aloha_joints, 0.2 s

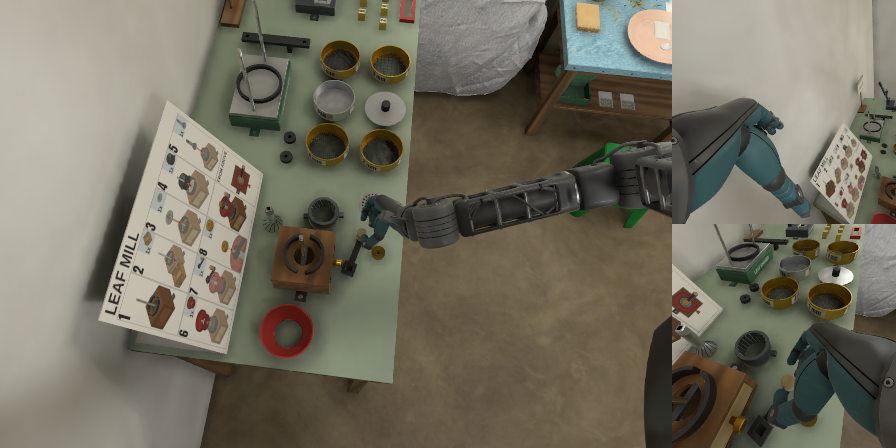R joints -22 35 -8 112 -3 -64 129, 424 -375 67, 52 30 -80, 10 -95 -29, 24, tips 17 20 107, 16 75 108, 6 43 74, -10 40 66. L joints 91 13 -35 63 70 -87 7, 650 40 703, 3 -33 -94, -77 60 -23, 96, tips 15 12 123, 21 -106 124, 4 -106 125, -13 -107 122. Torso joints 604. Camera 439 7 1022, 4 -38 -92, -99 -12 1
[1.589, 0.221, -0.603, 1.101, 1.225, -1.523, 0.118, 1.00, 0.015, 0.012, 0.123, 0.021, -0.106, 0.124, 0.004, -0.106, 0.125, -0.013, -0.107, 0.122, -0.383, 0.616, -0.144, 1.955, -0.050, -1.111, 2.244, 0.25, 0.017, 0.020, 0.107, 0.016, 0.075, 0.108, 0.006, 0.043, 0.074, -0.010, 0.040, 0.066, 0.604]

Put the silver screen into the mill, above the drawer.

[1.586, 0.222, -0.603, 1.105, 1.224, -1.522, 0.118, 1.00, 0.015, 0.012, 0.123, 0.021, -0.106, 0.124, 0.004, -0.106, 0.125, -0.013, -0.107, 0.122, -0.459, 0.717, -0.119, 1.961, -0.054, -1.051, 2.187, 0.17, 0.017, 0.027, 0.105, 0.017, 0.067, 0.105, 0.006, 0.043, 0.072, -0.010, 0.040, 0.064, 0.606]
